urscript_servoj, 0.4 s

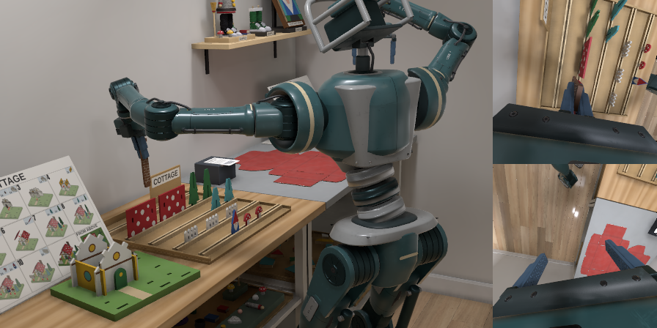R joints 149 59 -112 98 -57 115 -105, 361 -328 1257, 0 0 -100, 58 82 0, 110. L joints 92 65 -83 71 -77 92 -56, 510 438 1032, 7 -26 -96, -90 -44 5, 6. Torso joints 407. Base. Camera -1316 1148 1510, 83 -49 -26, -51 -86 -3
servoj([2.5982, 1.0378, -1.9532, 1.7070, -0.9950, 2.0117, -1.8285]) # right
rq_move(0) # right
servoj([1.6068, 1.1411, -1.4558, 1.2475, -1.3514, 1.6110, -0.9778]) # left
rq_move(242) # left
set_torso([0.407])
set_base([0.000, 0.000, 0.0000])

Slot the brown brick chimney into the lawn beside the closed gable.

servoj([1.6156, 1.3327, -1.4281, 1.2487, -1.3436, 1.7352, -1.1705]) # left
rq_move(255) # left
